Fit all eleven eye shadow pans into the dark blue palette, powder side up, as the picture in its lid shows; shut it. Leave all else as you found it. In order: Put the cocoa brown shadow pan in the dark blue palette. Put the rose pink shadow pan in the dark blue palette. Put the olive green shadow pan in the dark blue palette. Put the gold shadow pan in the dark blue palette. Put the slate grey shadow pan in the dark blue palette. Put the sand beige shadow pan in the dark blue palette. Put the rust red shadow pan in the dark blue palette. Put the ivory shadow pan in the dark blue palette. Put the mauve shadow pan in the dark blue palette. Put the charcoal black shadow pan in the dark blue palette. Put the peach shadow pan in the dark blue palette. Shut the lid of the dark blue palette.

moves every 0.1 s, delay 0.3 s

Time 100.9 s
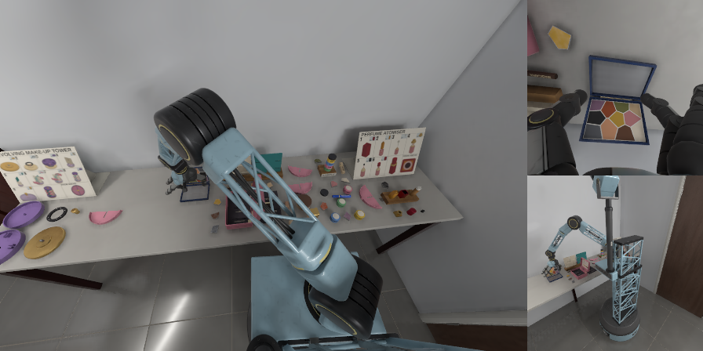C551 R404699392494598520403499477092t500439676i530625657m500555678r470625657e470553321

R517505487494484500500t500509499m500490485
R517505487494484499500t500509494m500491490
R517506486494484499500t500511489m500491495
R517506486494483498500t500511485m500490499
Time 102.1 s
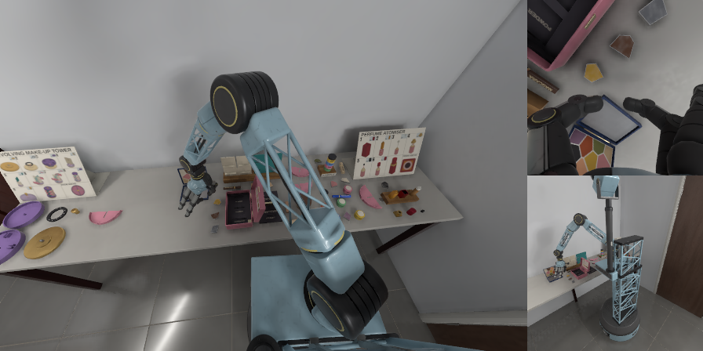C551 R423706377495600494435492425030t500469657i530625657m500523660r470625657e492550340

R517509486496485496500t500502500i500499500m500500499r500499500
R518509486496485496500t500502499i500499500m500498499r500499500
R517510487496486496500t500501501i500502498m500504502r500502498
R517510487497487496500
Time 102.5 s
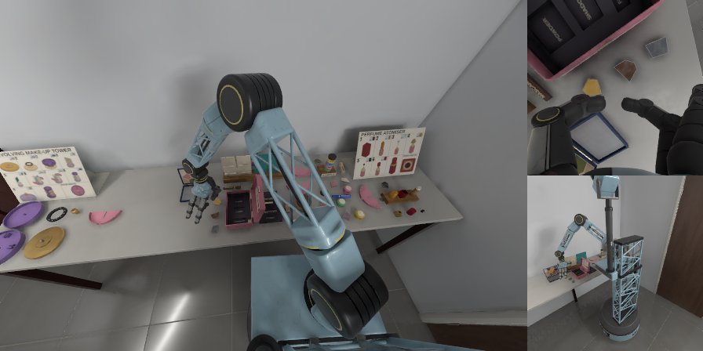C551 R430709371502599487452490413024t500473657i530624658m500520659r470624658e494552343

R515511488497489496500
R514510490498490496500t500501500m500501500
R513510492498492497500
R511509493498493497500
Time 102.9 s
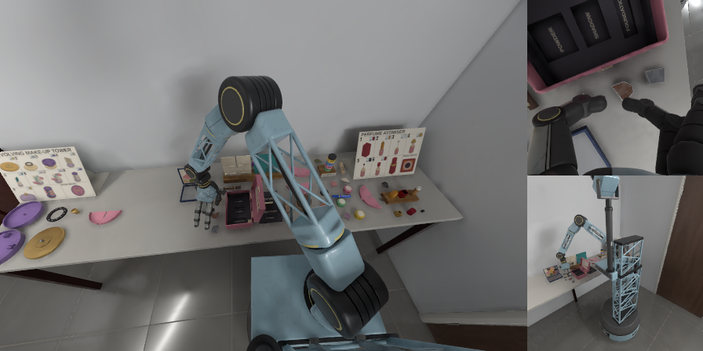C551 R438713365511598484472487405023t500475658i530625657m500522660r470625657e494554345

R508507494499495498500
R505506497499496499500
R504504497
R504504498499498499500
